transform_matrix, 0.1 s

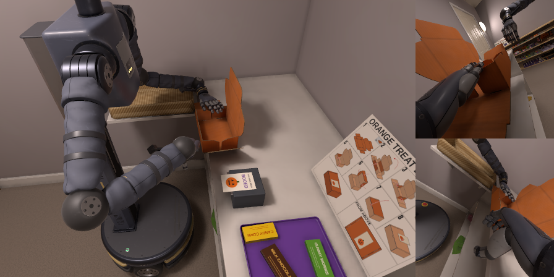R 286 -160 883, 0 11 -99, 7 99 11, 57, tips 15 12 125, 21 84 125, 5 84 125, -13 84 122, -27 85 109. L 394 193 805, 9 -63 -77, -35 71 -61, 29, tips 50 -104 77, 27 -143 97, 4 -153 102, -17 -144 98, -38 -125 82. Base. Camera 344 -847 1602, 3 74 -67, 100 -7 -3
right matrix: -0.997 0.073 0.004 0.286 0.073 0.991 0.109 -0.160 0.004 0.109 -0.994 0.883; gripper: 0.057; thumb: 0.015 0.012 0.125; index: 0.021 0.084 0.125; middle: 0.005 0.084 0.125; ring: -0.013 0.084 0.122; little: -0.027 0.085 0.109
left matrix: -0.934 -0.345 0.090 0.394 -0.323 0.709 -0.627 0.193 0.152 -0.615 -0.774 0.805; gripper: 0.029; thumb: 0.050 -0.104 0.077; index: 0.027 -0.143 0.097; middle: 0.004 -0.153 0.102; ring: -0.017 -0.144 0.098; little: -0.038 -0.125 0.082
base: 0.000 0.000 0.000

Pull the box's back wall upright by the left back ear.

right matrix: -1.000 0.005 -0.005 0.305 0.004 0.971 0.239 -0.188 0.006 0.239 -0.971 0.884; gripper: 0.048; thumb: 0.015 0.016 0.124; index: 0.021 0.081 0.125; middle: 0.004 0.083 0.125; ring: -0.013 0.083 0.122; little: -0.027 0.086 0.110
left matrix: -0.929 -0.363 0.066 0.393 -0.323 0.714 -0.621 0.193 0.179 -0.599 -0.781 0.798; gripper: 0.030; thumb: 0.051 -0.103 0.077; middle: 0.005 -0.153 0.102; little: -0.041 -0.119 0.089
